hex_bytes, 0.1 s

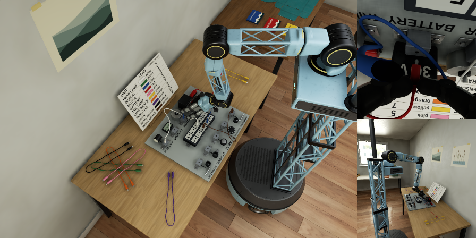R 98 1567 1088, -62 69 37, -47 4 -88, 4, tips 0 -17 159, 30 94 176, 0 11 161, -30 94 176. Base. Camera 1657, 0 85 53, 100 0 0

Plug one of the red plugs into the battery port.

800800800800800800FFF800800800800800800800800800800800800800800800
